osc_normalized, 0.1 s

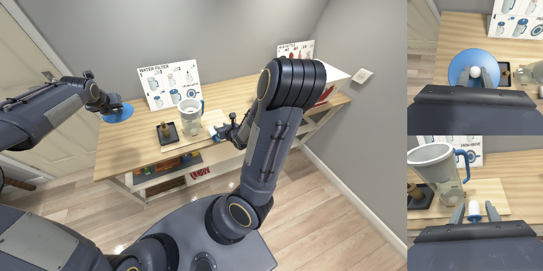R 451 -336 152, 86 -7 -51, -8 -100 1, 48. L 633 114 307, 58 -9 -81, -15 -99 0, 25. Camera 40 -33 715, 55 -27 -79, -44 -90 0

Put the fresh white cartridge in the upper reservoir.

[-0.055, -0.003, -0.097, -0.006, -0.076, -0.017, 0.13, 0.000, 0.000, 0.000, 0.000, 0.000, 0.000, 1.00]
